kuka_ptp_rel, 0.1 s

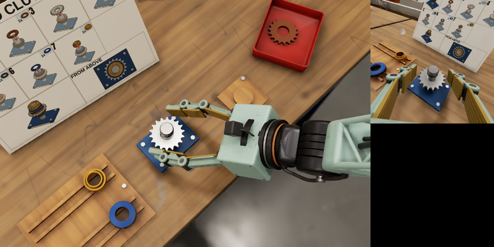R joints 6 49 113 136 42 15, 984 55 85, 74 39 -55, 47 -88 0, 90. Torso joints 167. Camera 753 228 930, 25 -24 -94, -68 -74 1

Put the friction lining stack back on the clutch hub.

PTP_REL {A1 0.05, A2 -0.90, A3 0.22, A4 -0.55, A5 -0.45, A6 0.68}
